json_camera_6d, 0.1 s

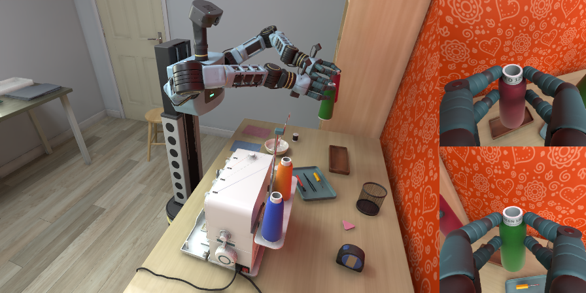R 394 -206 931, 97 22 11, -3 55 -83, 26, tips 19 -21 131, 19 21 131, -19 22 131, -19 -22 131. L 479 -298 1067, 74 55 -40, -65 43 -62, 23, tips 18 19 130, 19 -20 131, -19 -25 131, -19 24 131. Base. Camera 743, -3 -84 -55
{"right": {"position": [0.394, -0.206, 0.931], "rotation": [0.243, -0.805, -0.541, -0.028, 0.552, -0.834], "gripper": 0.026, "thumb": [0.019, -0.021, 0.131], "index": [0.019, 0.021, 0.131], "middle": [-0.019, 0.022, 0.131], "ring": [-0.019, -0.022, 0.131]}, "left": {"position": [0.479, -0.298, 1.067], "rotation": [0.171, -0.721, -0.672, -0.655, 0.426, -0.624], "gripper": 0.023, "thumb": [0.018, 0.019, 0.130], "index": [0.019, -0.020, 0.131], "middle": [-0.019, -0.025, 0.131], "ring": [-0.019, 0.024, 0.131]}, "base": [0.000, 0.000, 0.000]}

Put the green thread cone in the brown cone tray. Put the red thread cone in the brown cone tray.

{"right": {"position": [0.440, -0.180, 0.967], "rotation": [0.240, -0.815, -0.528, 0.034, 0.550, -0.834], "gripper": 0.011, "thumb": [0.019, -0.007, 0.126], "index": [0.019, -0.003, 0.121], "middle": [-0.018, -0.002, 0.121], "ring": [-0.018, 0.003, 0.121]}, "left": {"position": [0.515, -0.260, 1.090], "rotation": [0.154, -0.710, -0.688, -0.727, 0.389, -0.565], "gripper": 0.008, "thumb": [0.019, 0.004, 0.125], "index": [0.020, 0.004, 0.120], "middle": [-0.018, 0.001, 0.121], "ring": [-0.018, -0.002, 0.121]}, "base": [0.000, 0.000, 0.000]}
